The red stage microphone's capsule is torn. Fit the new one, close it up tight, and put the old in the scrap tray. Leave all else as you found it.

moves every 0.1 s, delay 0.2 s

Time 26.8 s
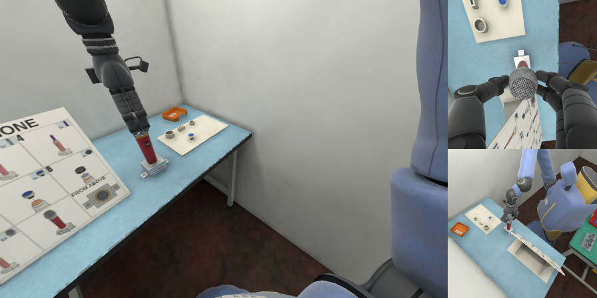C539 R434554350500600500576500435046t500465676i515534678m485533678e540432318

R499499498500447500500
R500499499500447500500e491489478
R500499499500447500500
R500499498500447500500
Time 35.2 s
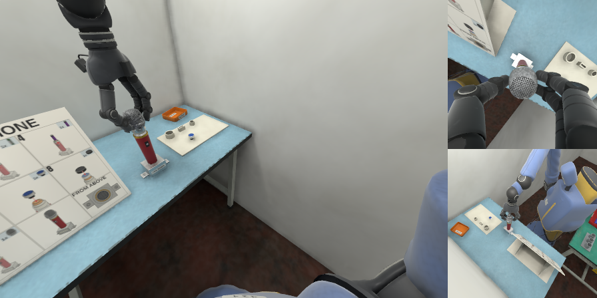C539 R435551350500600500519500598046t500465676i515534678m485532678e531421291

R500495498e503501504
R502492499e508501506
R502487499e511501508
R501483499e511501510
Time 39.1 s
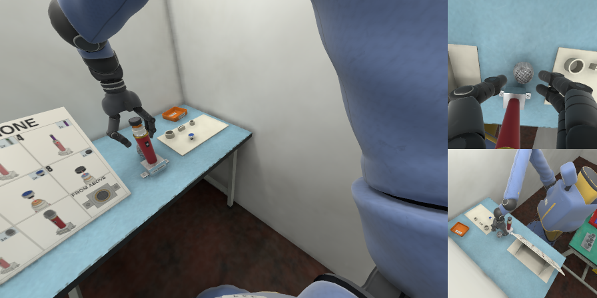C539 R419575368500600500561500579060t500458676i515541678m485540678e520444328

R502447495500506499500e504481475
R505450491500505499500e507482477
R514460481500505500500
R524472471500505500500
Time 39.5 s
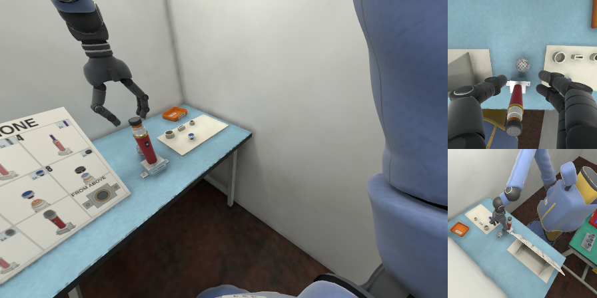C539 R419552367500600500567500574060t500458676i515541678m485540678e524435318

R529485465499504499500
R529496465499504499500
R520509474
R511518484
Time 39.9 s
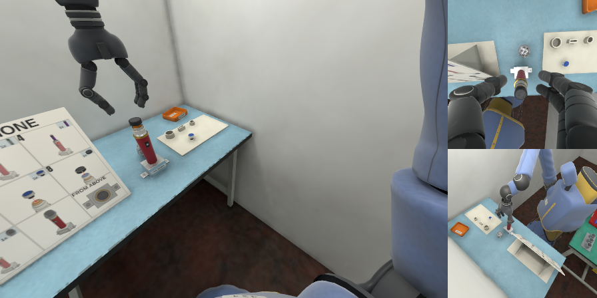C539 R429542355500600500572500569060t500458676i515541678m485540678e539429313

R504519493
R500514497
R500506498
R500502499
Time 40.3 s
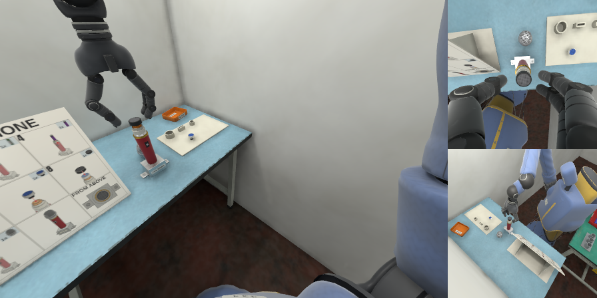C539 R434549349500600500573500568060t500458676i515541678m485540678e541431316

hold
hold
hold
Rt500505500i500495500m500495500
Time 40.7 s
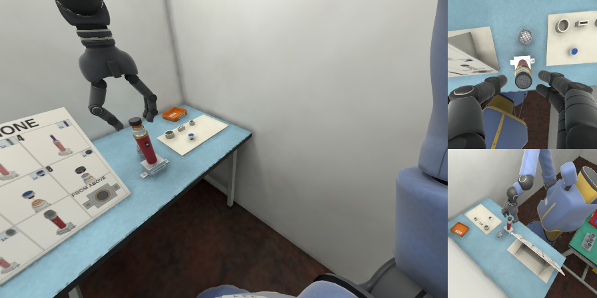C539 R434550349500600500573500568060t500458676i515541678m485540678e541431317

R498498498
Ri500495500m500495500
R499499499t500505500i500494500m500495500
R500499499500499500500t500505500i500494500m500495500
Ri500494500m500495500
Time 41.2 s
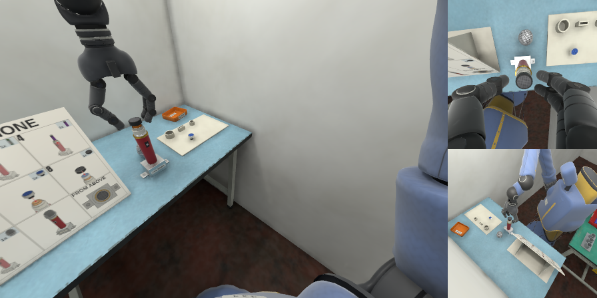C539 R434550349500600500573500568050t500463676i515536678m485535678e541431317

R499499499t500504500i500494500m500495500
Rt500504500i500494500m500495500
Rt500504500i500494500m500495500
Rt500504500i500494500m500495500
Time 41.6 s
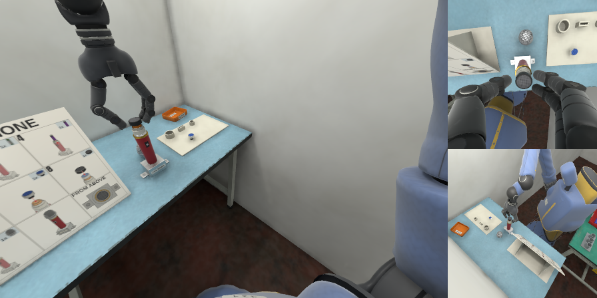C539 R434550349500600500572500569038t500468676i515529678m485529678e541431317

Rt500504500i500494500m500495500
R499499499500499500500t500504500i500494500m500495500
Rt500504500i500494500m500495500
Rt500501500i500498499m500499500
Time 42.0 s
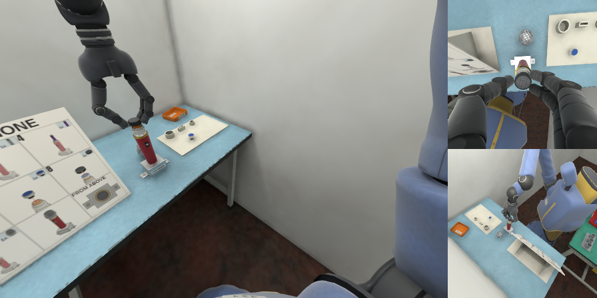C539 R434550349500600499572500569028t500473676i515522679m485524678e541431317

R500496498t500504499i500497498m500498499
R500492498t500507497i500495497m500495498
R499488499t500509497i500493498m500494498
R500485499m500494498
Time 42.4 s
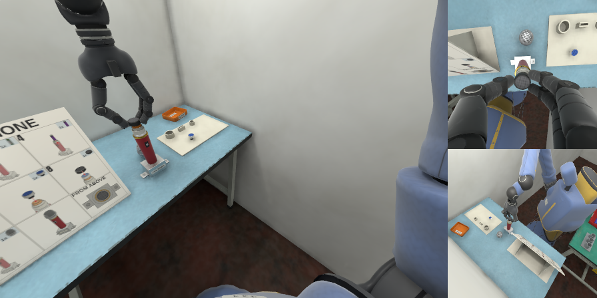C539 R434549349500600499572501570026t500473677i515521678m485523678e542430316

R509483498m500493498
R519484497t500508498i500493498
R533489497
R543498497500501499500e537495493
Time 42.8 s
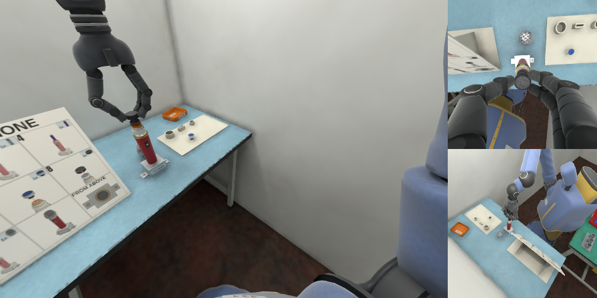C539 R437543349500600500572500570024t500474676i515520678m485522678e547428313

R545512497e537500500
R538525497e531505509
R523539499500501500500e516511519
R509548499
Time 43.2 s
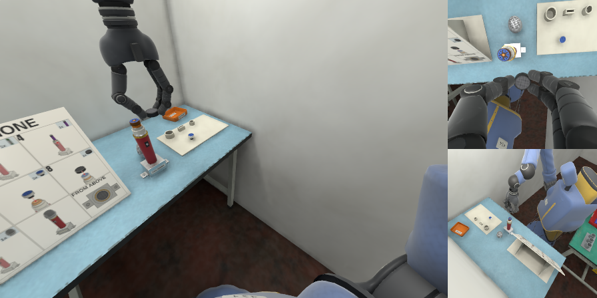C539 R454545348500600500572500569024t500474676i515520678m485522678e562428313

R501552499
R499552499
R500552499501501500500e485519528
R500551499501501500500e484519526
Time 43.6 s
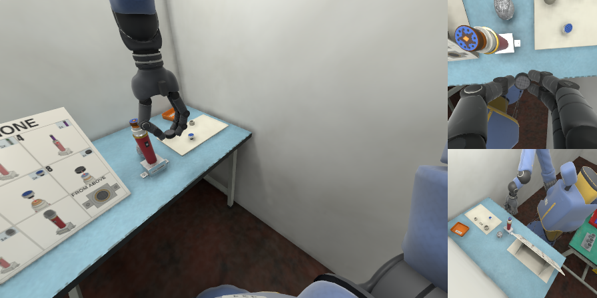C539 R458566348500600499573501568024t500474676i515520678m485522678e560435325

R500547498e485520526
R500543498e486520525
R499535499e488517520
R499526499
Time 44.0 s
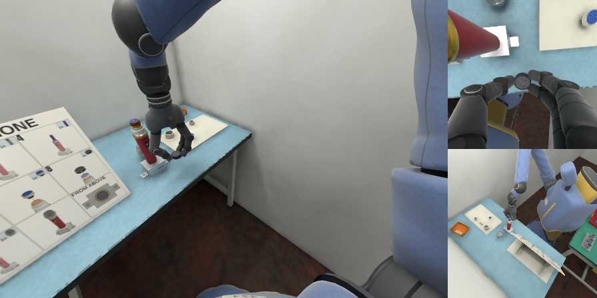C539 R459588348500600500574500568024t500474676i515520678m485522678e553443335

R500519499
R500513499
R499507499
R499501499
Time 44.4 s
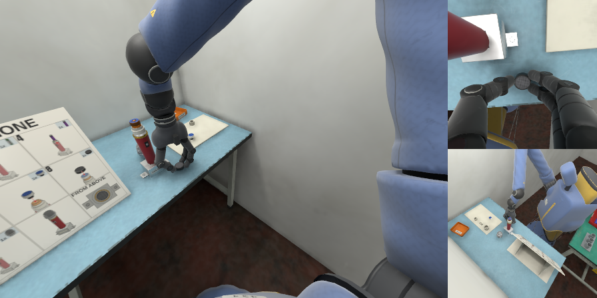C539 R459599348500600500574500567024t500474676i515520678m485522678e549448340

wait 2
Rt500504499i500496499m500497499
Rt500501500i500499500m500499500
Rt500498500i500502500m500502500
R499500499t500497500i500503500m500503500
R499491499t500496500i500505500m500504500
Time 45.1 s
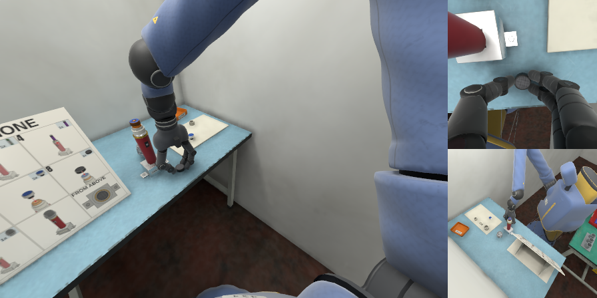C539 R459600348500600500574500567025t500474676i515520678m485523678e549448341

R499480499t500494500i500510500m500507500
R499466499i500508500e511485484
R500458499t500499500i500505500e514481479
R500451499e516480476
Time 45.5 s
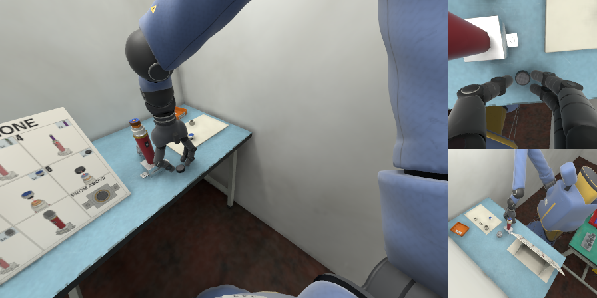C539 R459592348500600500574500568038t500468676i515529678m485529678e552444336

R499447499e516481474
R498445499e515481473
R499445498e513481473
R497445499e509482473
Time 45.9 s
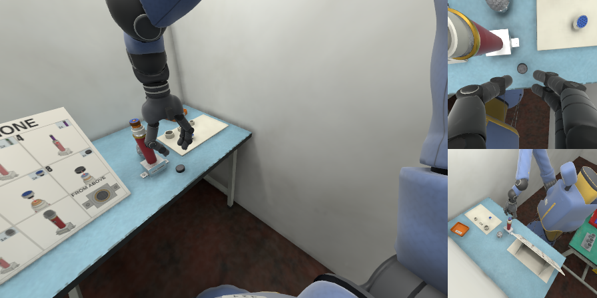C539 R459570348499600500574500568039t500469676i515530678m485530678e560435325

R492446499e502484474
R479454500499499499500e487488480
R466464501
R454480502
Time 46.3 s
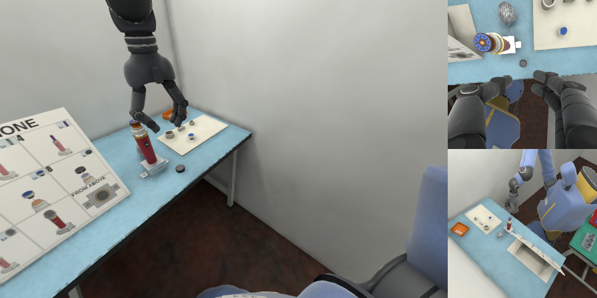C539 R455548348499600500573500568039t500469676i515530678m485530678e561428314

R451495501
R461508501
R475516500
R488519500501500501500
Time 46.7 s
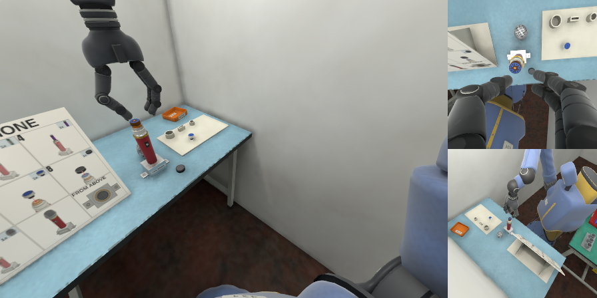C539 R437544349501600499573500568039t500469676i515530678m485530678e544429314

R496517499
R499510498
hold
hold
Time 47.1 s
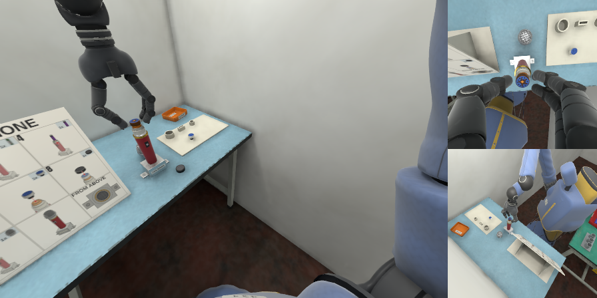C539 R434551349500600500573500568039t500469676i515530678m485530678e541431317

hold
R498499499t500503500i500496500m500496500
R497499498t500504500i500495500m500495500
R498499498500499500500i500495500
Rt500504500i500495500m500495500
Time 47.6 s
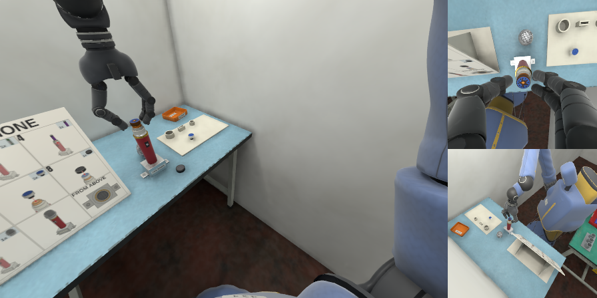C539 R434551349500600500573500568034t500471676i515527678m485528678e541431317

Rt500504500i500495500m500495500
Ri500495500m500495500
Rt500504500i500495500m500495500
Rt500504501i500495500m500495500
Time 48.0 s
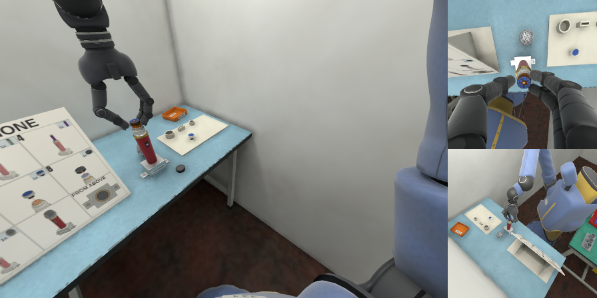C539 R434551349500600500572500569024t500476676i515522678m485522678e541431317

Ri500495500m500495500
R499499499500499500500t500499500i500499500m500499500
R499496499t500504498i500497499m500497499
R499491499t500508497i500495498m500495498
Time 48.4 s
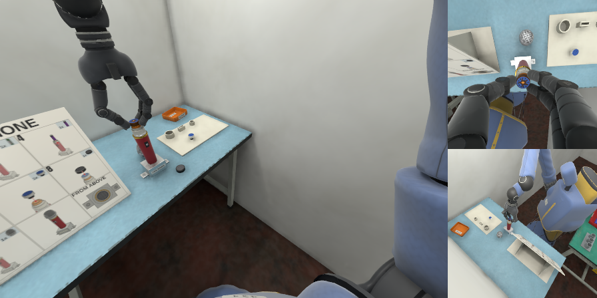C539 R434551349500600500572500569019t500477677i515518679m485519679e541431317

R499485499t500511496i500493497m500493497
R499482499
R499478504i500492497m500492497
R498476512e497494487
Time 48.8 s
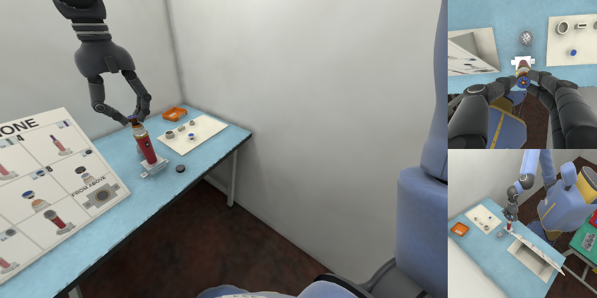C539 R434546349500600500572500570017t500479676i515518678m485519678e542430315

R498481527501498501500
R498488541503497503500
R498496550504496504500
R497502552504496504500
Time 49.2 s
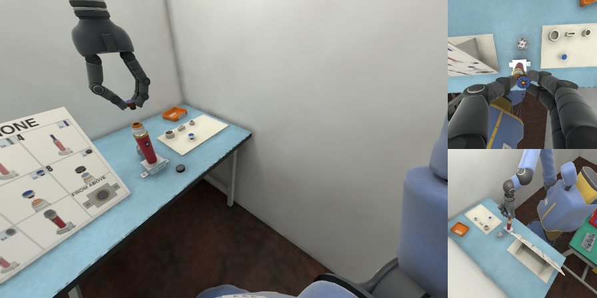C539 R433538361498600501570501571017t500479676i515518678m485518678e541428312

R496509551504496504500
R496514550504496505500
R497519549504496505500
R497522547505496505500
